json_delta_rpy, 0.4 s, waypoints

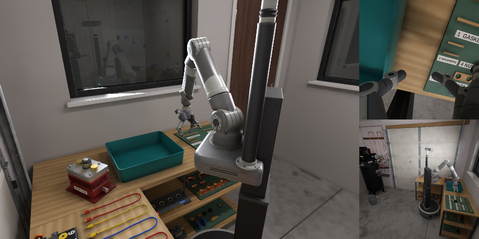R 401 -366 145, 0 1 -100, -37 -93 -1, 61, tips 0 -43 168, 30 125 157, 0 41 170, -30 125 157. Base. Camera -89 884 753, 37 -86 -35, -92 -40 0

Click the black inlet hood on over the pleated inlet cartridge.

{"arm": {"position": {"x": -68.6, "y": -128.6, "z": -19.2}, "rotation": {"roll": -0.2, "pitch": 0.1, "yaw": -0.7}, "thumb": {"thumb_x": 0.0, "thumb_y": -0.4, "thumb_z": 0.0}, "index": {"index_x": 0.0, "index_y": -0.4, "index_z": 0.4}, "middle": {"middle_x": 0.0, "middle_y": -0.1, "middle_z": 0.1}, "ring": {"ring_x": 0.0, "ring_y": 0.7, "ring_z": -0.3}}}
